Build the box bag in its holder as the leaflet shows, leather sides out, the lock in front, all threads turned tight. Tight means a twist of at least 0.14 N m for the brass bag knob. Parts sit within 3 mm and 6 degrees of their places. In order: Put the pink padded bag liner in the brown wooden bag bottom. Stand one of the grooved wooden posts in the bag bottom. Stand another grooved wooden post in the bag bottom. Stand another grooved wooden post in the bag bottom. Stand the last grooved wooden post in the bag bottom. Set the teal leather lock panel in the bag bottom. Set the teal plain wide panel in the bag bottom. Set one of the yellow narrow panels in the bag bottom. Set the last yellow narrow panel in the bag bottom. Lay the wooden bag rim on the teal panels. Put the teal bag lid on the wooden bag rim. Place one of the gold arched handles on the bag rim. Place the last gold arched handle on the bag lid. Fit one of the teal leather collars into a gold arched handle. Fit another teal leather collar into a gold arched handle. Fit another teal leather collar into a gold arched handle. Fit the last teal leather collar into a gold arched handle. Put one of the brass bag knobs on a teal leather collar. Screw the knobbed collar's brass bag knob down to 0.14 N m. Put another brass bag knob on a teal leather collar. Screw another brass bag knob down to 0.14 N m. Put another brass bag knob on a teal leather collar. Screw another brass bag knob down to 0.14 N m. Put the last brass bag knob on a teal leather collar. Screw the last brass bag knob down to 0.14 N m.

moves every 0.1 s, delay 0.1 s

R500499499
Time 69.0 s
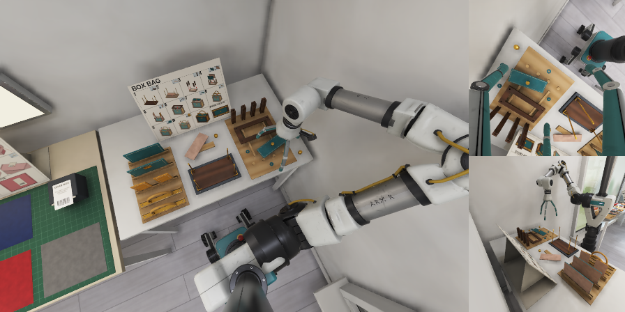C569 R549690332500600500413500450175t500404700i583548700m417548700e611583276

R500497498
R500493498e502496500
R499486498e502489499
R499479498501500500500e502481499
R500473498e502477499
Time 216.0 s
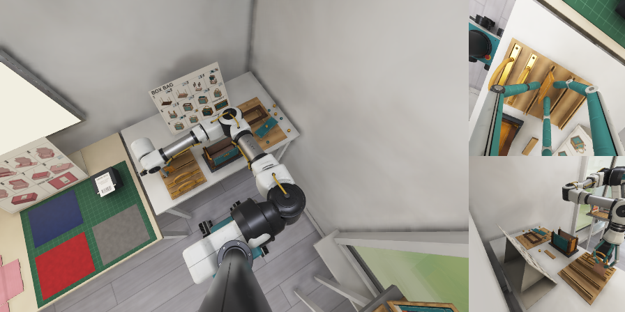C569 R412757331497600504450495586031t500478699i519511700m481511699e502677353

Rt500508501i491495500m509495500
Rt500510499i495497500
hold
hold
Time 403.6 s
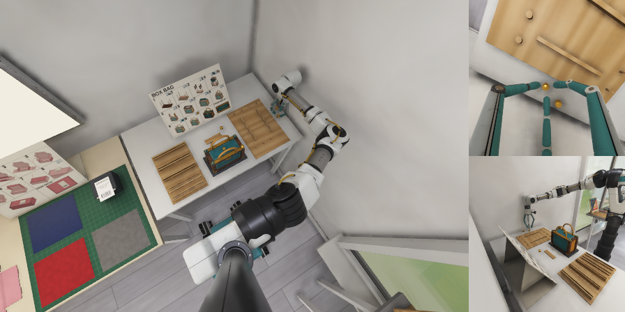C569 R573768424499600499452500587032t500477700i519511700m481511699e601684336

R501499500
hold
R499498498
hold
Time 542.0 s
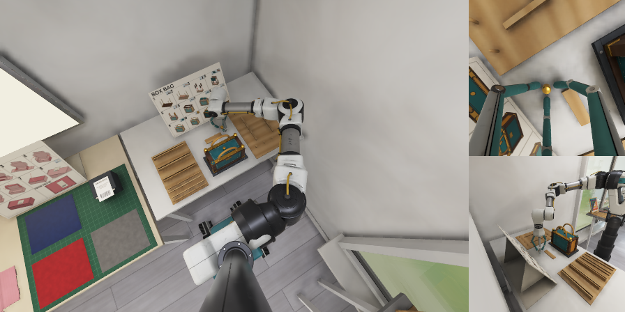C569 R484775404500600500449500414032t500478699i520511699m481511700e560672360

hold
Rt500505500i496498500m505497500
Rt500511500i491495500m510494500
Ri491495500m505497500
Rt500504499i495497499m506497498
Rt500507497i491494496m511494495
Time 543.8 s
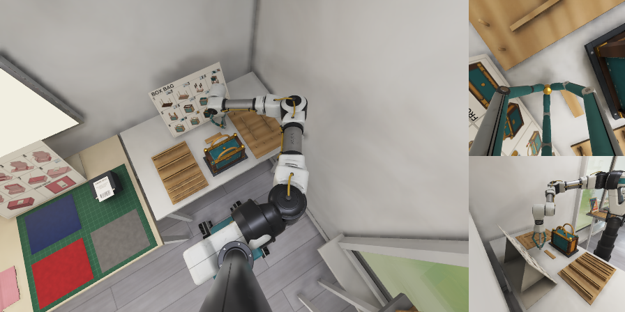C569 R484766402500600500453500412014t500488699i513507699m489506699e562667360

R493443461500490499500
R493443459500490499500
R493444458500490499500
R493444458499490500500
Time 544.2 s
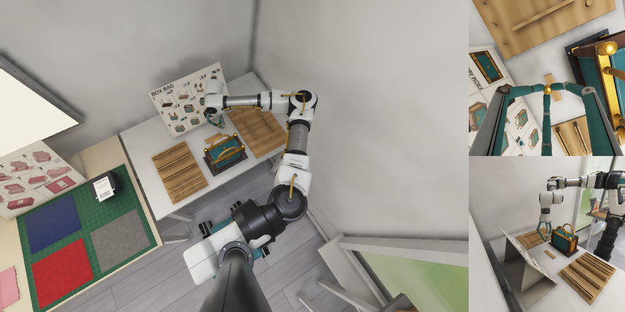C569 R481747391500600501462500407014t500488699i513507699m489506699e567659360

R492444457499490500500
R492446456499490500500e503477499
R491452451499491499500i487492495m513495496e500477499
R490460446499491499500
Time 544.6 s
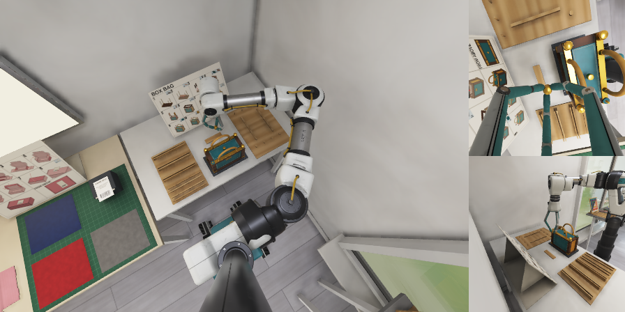C569 R479728377499600501473500404014t500488699i513507699m489506699e569652360

R489477440499490500500
R489496437500490500500
R489515439500490500500
R489528442500491500500e485512504
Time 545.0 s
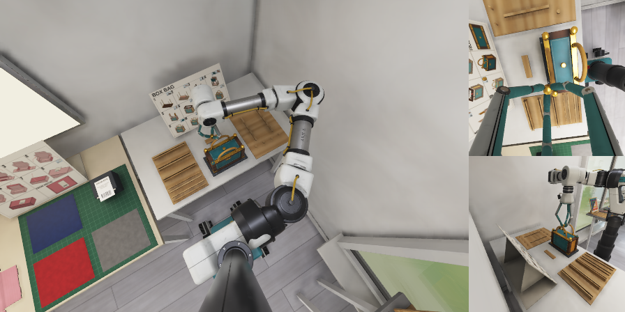C569 R475722359499600501484500401014t500488699i513507699m489507699e567650361

R490534448499491500500
R492533455499492500500
R494527464499493500500
R495520472
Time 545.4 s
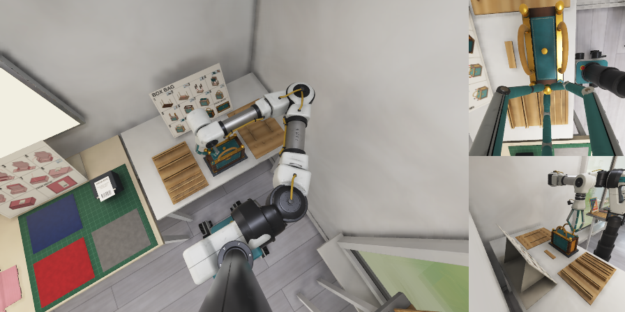C569 R472732342500600501495501400014t500488699i513507699m489507699e561654362

R497512482500497500500
hold
hold
hold
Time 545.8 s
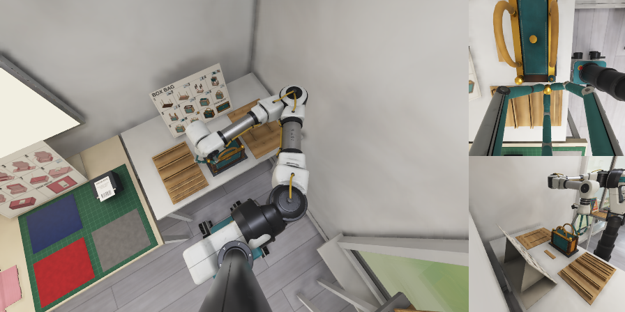C569 R471737335500600500499500400014t500488699i513507699m489507699e558658363

hold
R506499499
R512499499
R514502499
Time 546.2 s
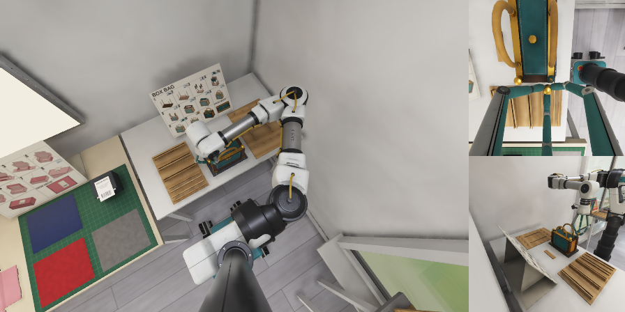C569 R472737335500600500499500400014t500488699i513507699m489507699e558658363

R511505498
hold
hold
hold
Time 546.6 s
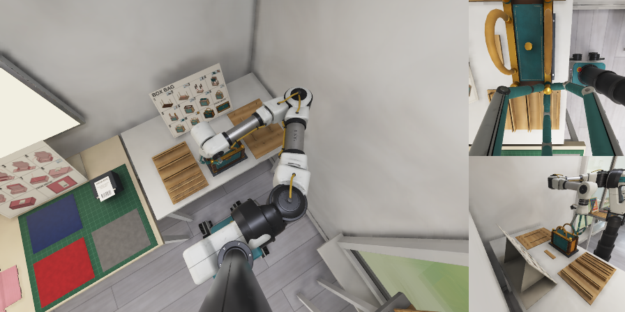C569 R475739335500600500499500400014t500488699i513507699m489507699e562659362

hold
R500500499
hold
R500502498
R500504498
R500506498t500508497i486493494
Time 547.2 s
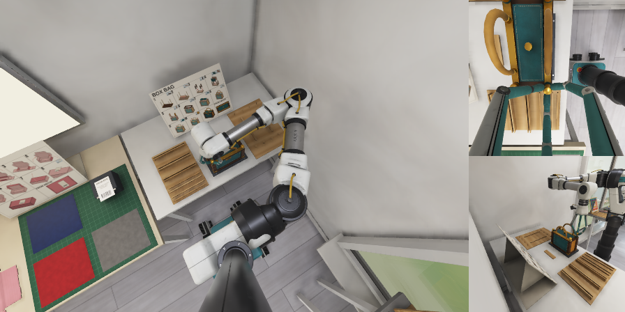C569 R476739335500600500499500400014t500488699i513507699m489507699e562659362

R500506499
R500506499
R500505499
hold
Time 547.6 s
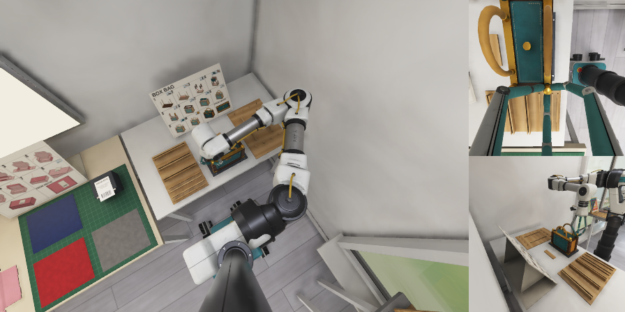C569 R476742335500600500499500400014t500488698i512508699m489507699e562660362

R500499498
hold
hold
hold
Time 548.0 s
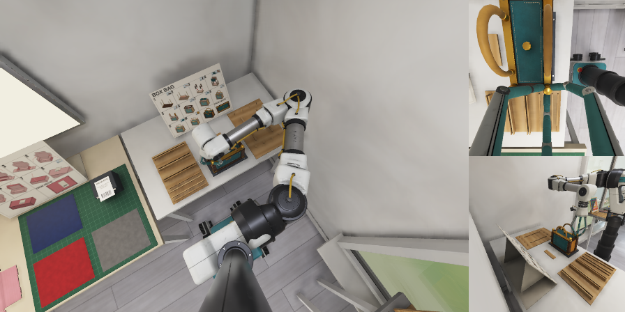C569 R476742335500600500499500400014t500488698i512508698m489507699e562660362

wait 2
R498499498503500495500t500506498i490494496m510496496
R497499497506500490500t500502500i497498499m503499499
R495499496508500485500t500499500i501500500m499500500
R495500495509500484500t500499500i501501500m499501500
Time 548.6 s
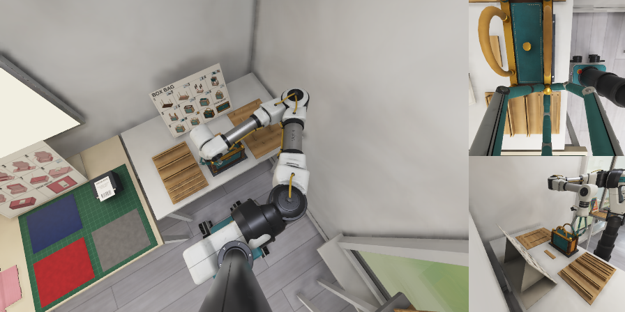C569 R475742335504600503499503400015t500487698i513508698m488507699e558660363

R495500495510500484500t500498500i501501500m499501500
R496500495509497485500t500498500i501501500m498501500
R497499496502480487500
R498499497494461488500i500500499m499501500
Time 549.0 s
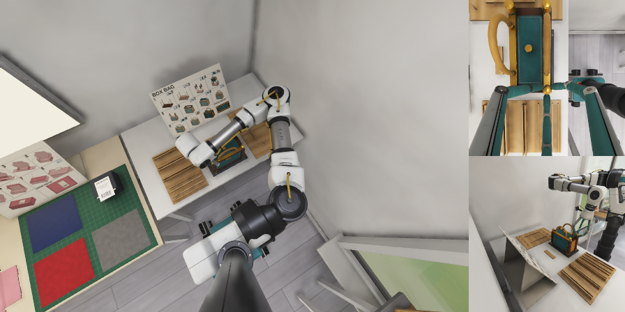C569 R476742334522597513501513401020t500484699i515509699m486508699e541658364

R500499498487447489500t500499500i501500500m498502500
R500499499484441490500t500498500
R500499499483440490500t500498500e503493500
R500499499483439490500t500498501i501501501m499500500
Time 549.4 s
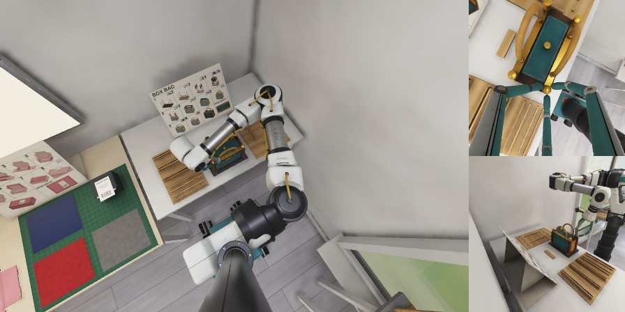C569 R476742334527595516551500414023t500483699i515509699m484510699e536657365

R499499499483439490500
R500500498483439490500
R499499499482439490500
R500498499483442491500
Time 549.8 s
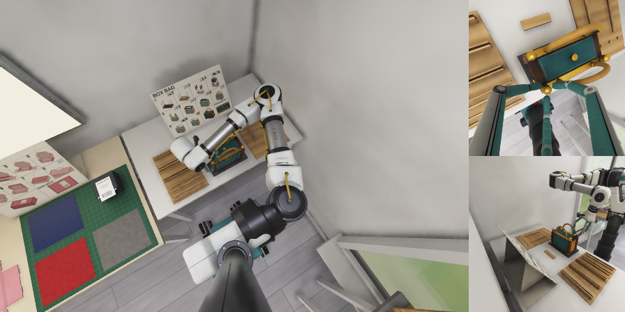C569 R476744335527595516593479468026t500481700i517510699m483510699e536657365

R499498499488458494500
R500499498494477497500
hold
hold
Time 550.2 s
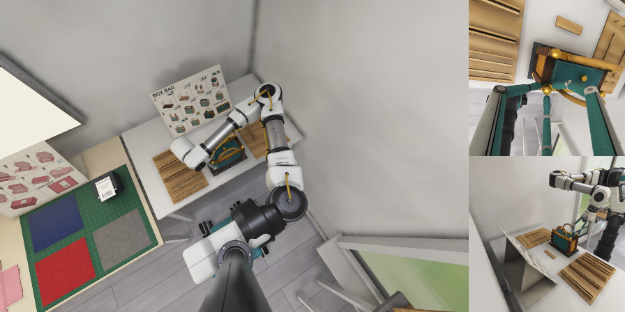C569 R476744335526595515593471523026t500481700i517510699m483510699e536656365

hold
Rt500503500i498498500m502499500
R500499499t500505500i496497500m504498500
Rt500505500i496497500
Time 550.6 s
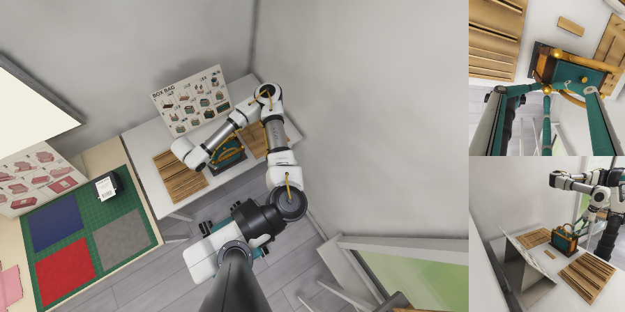C569 R476744334526595515592470525023t500483700i515509699m484509699e536656365

R500499499501503500500t500505500i496497500m504498500
R500499499506521503500t500501500i499500500m504498500
R500499499512541506500t500503499i497498499m502499499
R500499499516557509500t500508497i491495496m507495497
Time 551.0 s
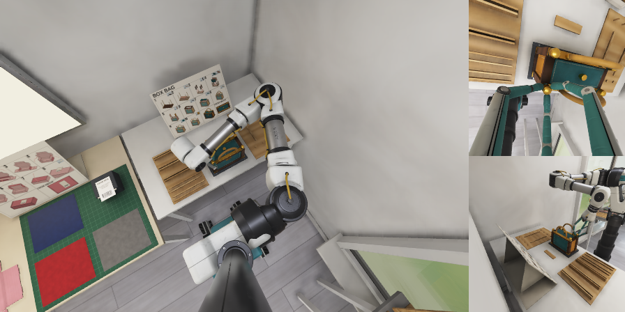C569 R476744335527595515595471513018t500485700i514508700m487508700e536656365

R500499499518564510500t500507498i492496497m504496498
R500499499519566511500
R500499498519566511500i493497498
R500499498519566511500e503505500
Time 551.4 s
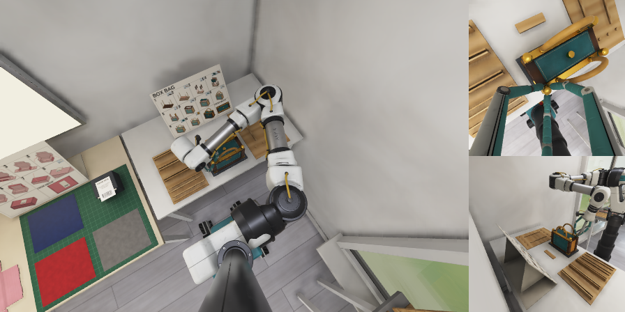C569 R476744335527595515580487442016t500486700i513507700m488508699e536659365

R500499498519566510500
R500499499519566510500
R500499499518566510500e500492500
R500499499519566511500e500488500
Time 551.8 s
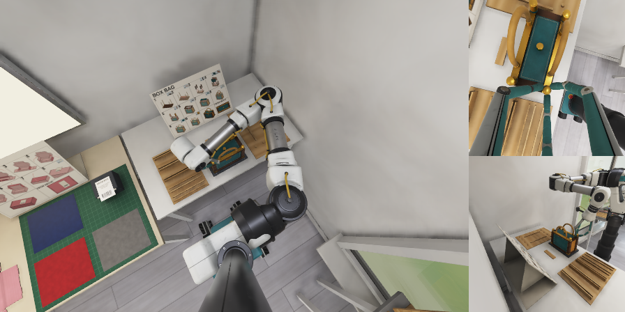C569 R476743334527595516519511402016t500486700i513506700m488508699e537660364

R500499499519566511500i493499498m504495499
R500499498519566511500t500506498m505494498
R500499498518566511500
R499499498518566511500e503506500
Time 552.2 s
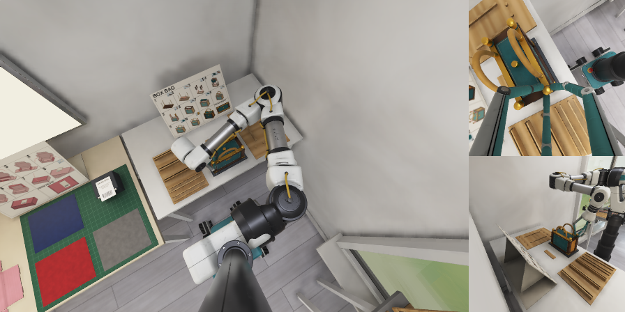C569 R476744335527595516445528421015t500486700i512507699m487507699e536659365

R499499498518566510500
R499499498519566510500i495498498m506497498
R499499498519566510500e502502500
R499499498519566511500e501490500
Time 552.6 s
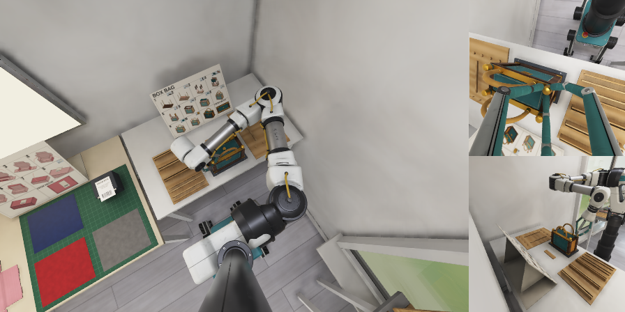C569 R476743334527595515405529487015t500486700i512507699m487506699e537660364

R499499498519566511500
R499499499519566511500i495497499m506498498e502494501
R499499499519566511500
R499499499519566511500
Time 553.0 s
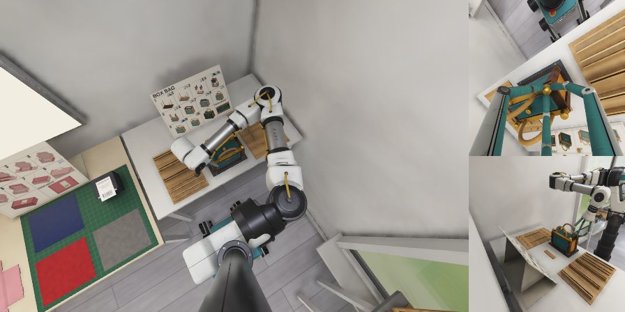C569 R476744335527595515422512561016t500487700i512507699m487507699e536659365

R499499499518566511500i493497499m507497498
R499499499518566511500t500506498i491497498m508496497
R500499499519566511500t500507497i490496497m509495496e505506499
R500500499519566510500
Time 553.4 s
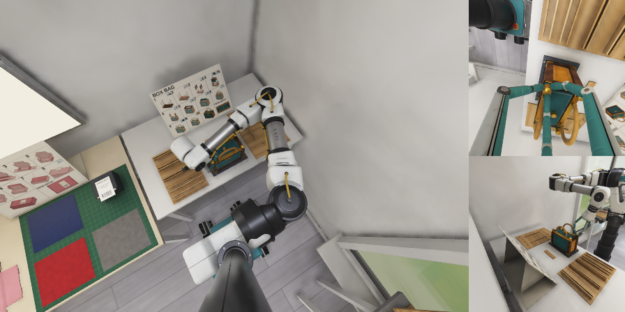C569 R476743334526595515486489598015t500487699i513507700m487507699e537660365

R500500499518563510500t500506498i490497497
R500500499513545507500t500505499i491498497m506497498
R500499500507525504500t500505499i490497497m507496498
Ri489496496
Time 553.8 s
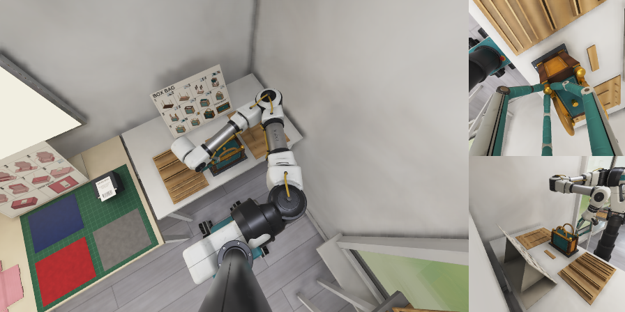C569 R476744335526595515549473583015t500487699i513507700m488508699e537663365

hold
Rm508495497
hold
R500500499500498499500t500503499i495498498m504498499
R500500499499495499500t500501500i501500500m500501500
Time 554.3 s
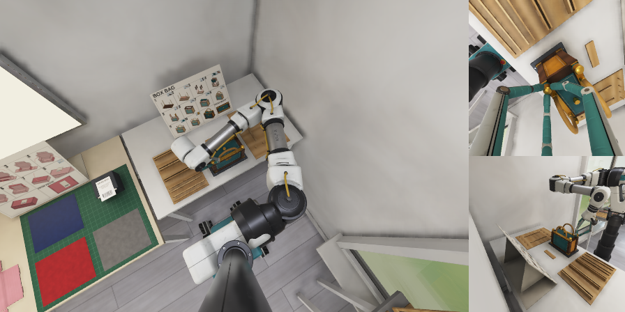C569 R476744335527595515553473581015t500487699i513507700m488507699e538664365

R500500499498492499500t500499500m499501500
R500499499498490499500t500498500i501501500m499501500
R500499499495480497500t500498500i502501500m498501500
R500499499490462494500t500498500i502502500m498501500e500493501
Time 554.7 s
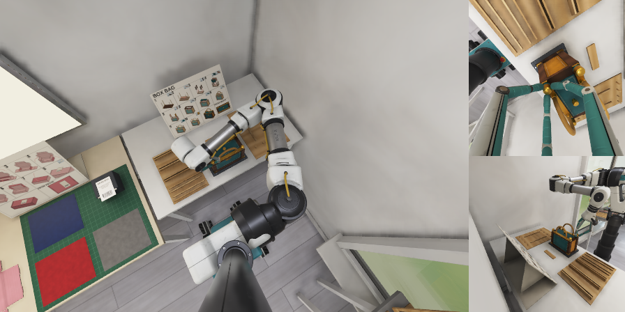C569 R476744335526595515547474585018t500485699i514508700m486508699e538664364

R500499498485446491500t500498500i502501500
R500499498482436489500t500498500i502501500
R499498498481433489500t500498500m499500500
R499499499481432489500e500492500
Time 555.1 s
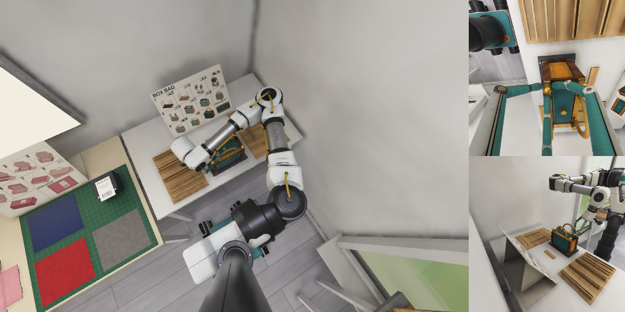C569 R476743335527595515496485599024t500482699i517509700m485509699e537661365

R499499499481433489500t500499500
R500499499481433489500i499500499
R500499498481433489500m499501500
R500499498481432489500e501492501
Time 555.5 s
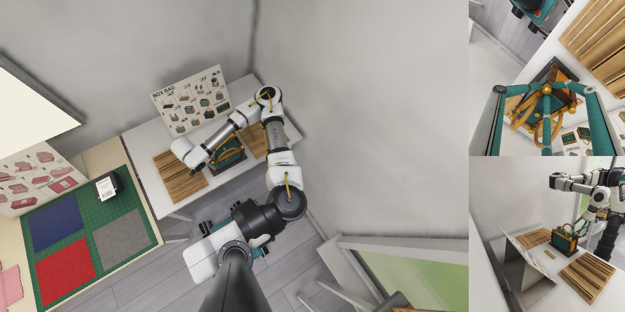C569 R476744335527595515427510568025t500481699i517510700m484509699e536659365

R500499498481432489500
R499499499481432489500
R499499499481432489500
R499499499481432489500e501493500
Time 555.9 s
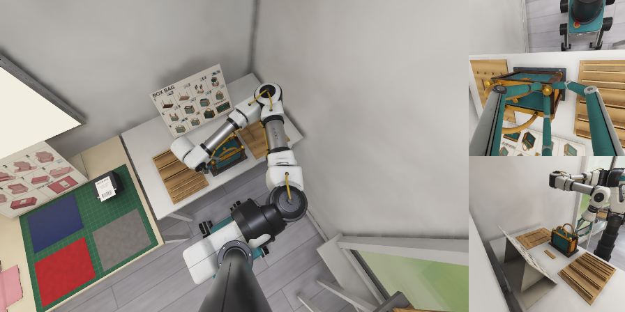C569 R476743334527595515404528494026t500481699i517510699m483510699e536656365

R500499498481433489500
R499499498481433489500
R500500498481433489500
R499499499481432489500
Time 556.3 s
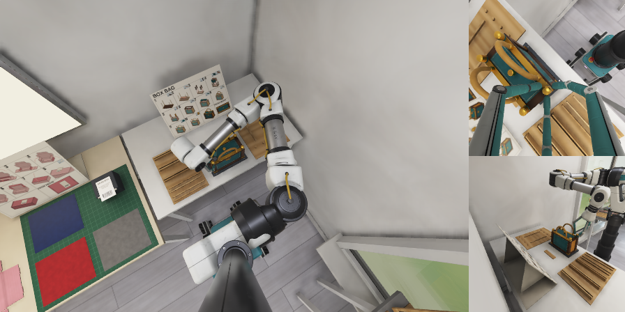C569 R476745335527595515442529424026t500481699i517510699m483510699e535655365

R500499499481432490500e502493500
R500499499481432490500
R500499498481432490500
R500498498482432489500
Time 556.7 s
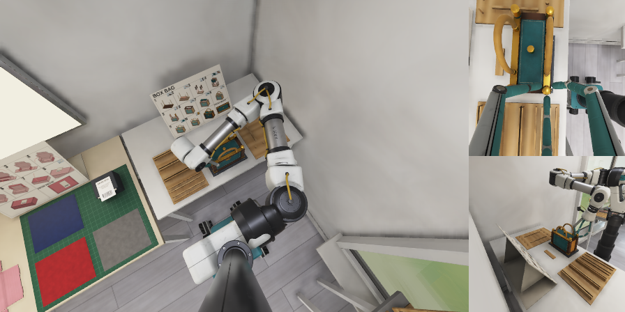C569 R476744335527595515516511402026t500481699i517510699m483510699e535653365

R499498499482432489500
R499499499482432489500
R499499499481433489500e501493500
R500499499481433489500
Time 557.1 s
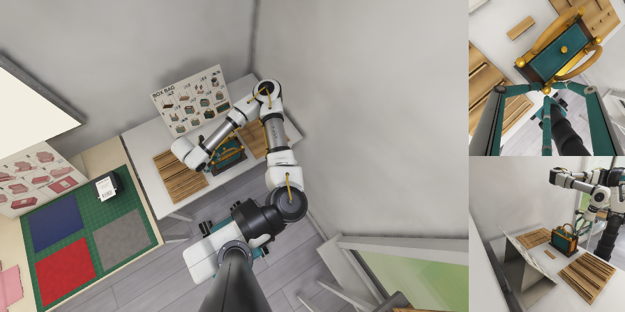C569 R476744335527595516580487442026t500481699i517510699m483510699e534651365

R500499498481433489500
R500499498481432489500
R500499498484444491500
R500499499490464494500
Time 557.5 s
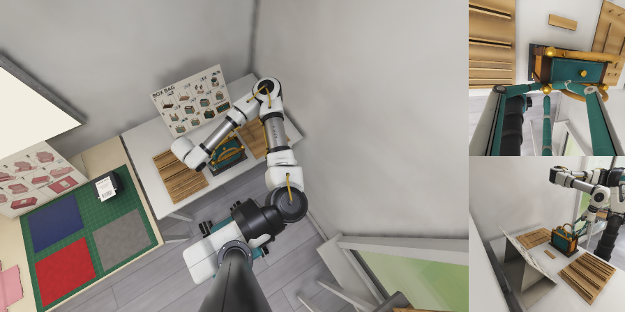C569 R476744334527595515594471518026t500481699i517510699m483510699e534649365

hold
R499499499
hold
hold
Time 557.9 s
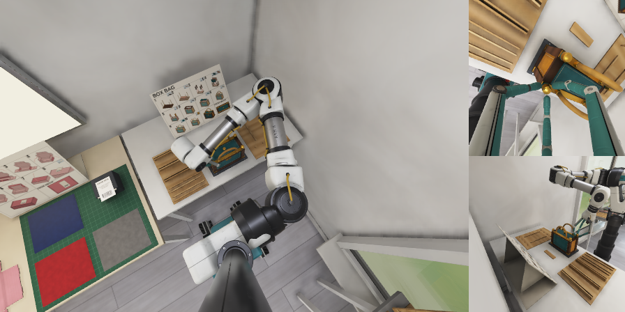C569 R476744335527595515582469549026t500481699i517510699m483510699e534649365

Rt500502500i499499500m502499500
Rt500504500i497498500m504498500
Rm504498500
Rt500504500i497498500m504498500
Rt500504500i496498500m504497500
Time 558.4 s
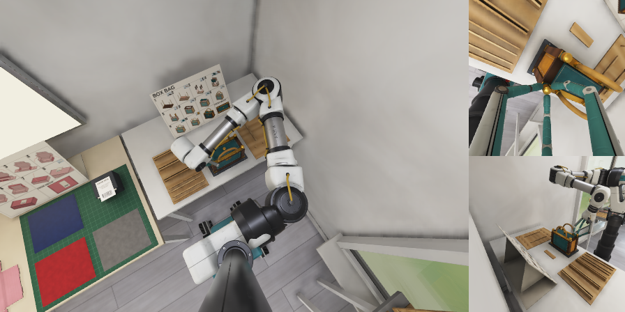C569 R476744335527595515582469549019t500484699i514508699m486508699e534649365

Rt500501500i499500500m501499500
Rt500504498i494496497m506496497
Rt500506497i491495496m508495496
Rt500506498i492495497
hold
R499498499501503501500m507496498
R499498499506520503500t500504499i494496498m505496498
R499498499511540507500t500503499i496497498m504497498e503500500
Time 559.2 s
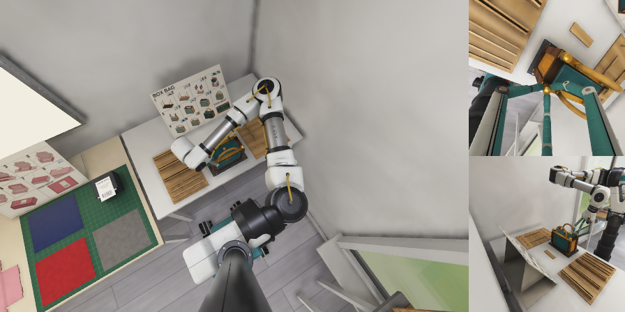C569 R476744335527595515582469548016t500486699i513507699m488507699e534649365

R499499499516556509500
R499499499518563510500
R500499498518564510500i495498499
R500499499518565510500t500504499i494498499m505495499
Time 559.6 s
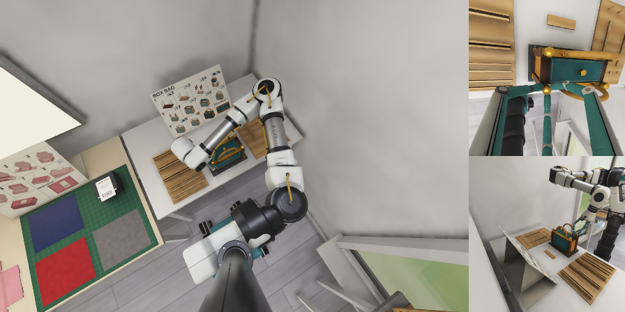C569 R476744335526595515596474495016t500486699i513507699m488508699e534650365

R500499499518564510500t500505499i493498498m505494498e503504500
R500500499519565510500t500503499i495499499m503495499
R499499498519564510500
R499500498519565510500i496499499m503494499
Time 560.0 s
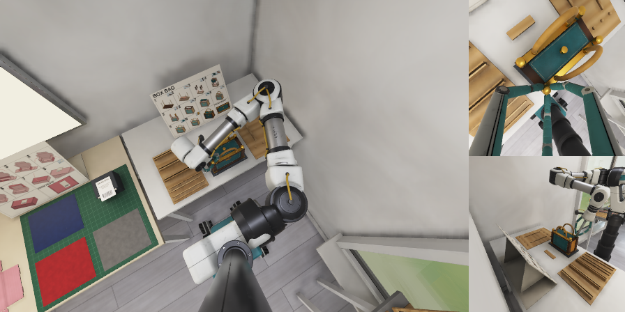C569 R476745335527595515568492427016t500486699i512507699m489508699e534652365

R499500499518564511500t500505499e504505500
R500500499518565511500
R500499499518564511500
R500499499518565510500t500506498i494497498m503493498
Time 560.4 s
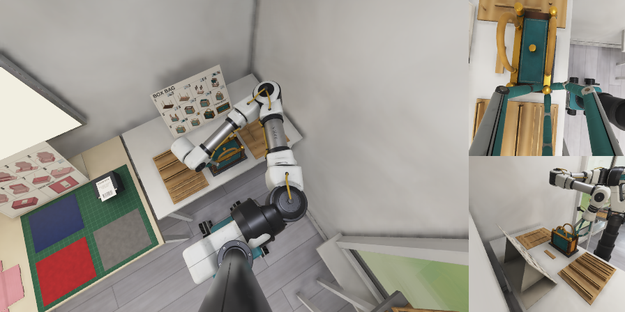C569 R476745335527595515501516401016t500485699i513507699m489508699e535654365

R500500499518564510500t500505499i496498499m501494499e502505501
R500500499518565510500t500505498i497498499
R500499499518564510500i497498499m503493499
R500498499518565510500t500506498i496497499m505493498
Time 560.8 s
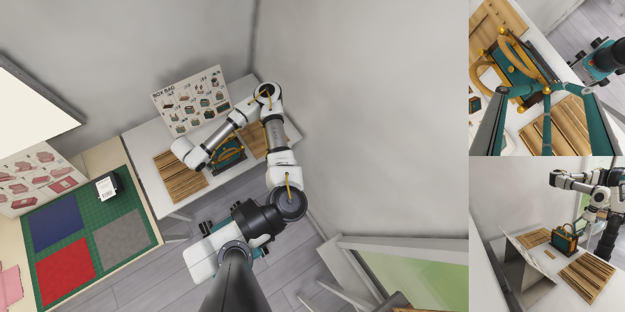C569 R476744335527595515433530432016t500485699i512507699m488507699e535654365

R500499499518565510500i497498499m505495498
R500500498518565510500t500504499m505499499
R499500498518565510500t500503499e503505500
R499500498518564510500i495498498m505498498
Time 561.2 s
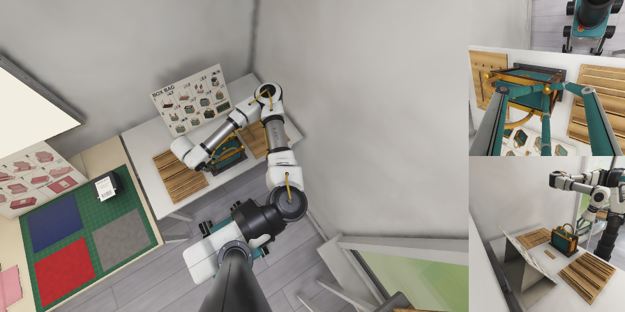C569 R476743335527595515404527502015t500486699i513507699m487505699e536656365

R499499499519564510500t500504499m507496497
R500499499519564510500t500505499i494500499m507494497
R500499499519565511500
R500499499519565511500i493501499
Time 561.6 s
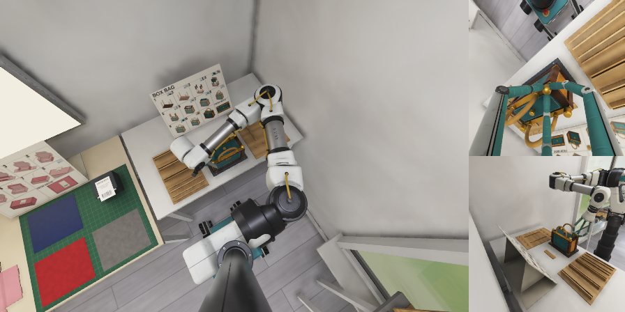C569 R476743335527595515430509571015t500486699i513505698m487507700e536658365

R500499499518565511500i492501498m508493496e505505500
R500499499518564510500
R500500499518564510500i492500498
R500500499517561510500m508494497
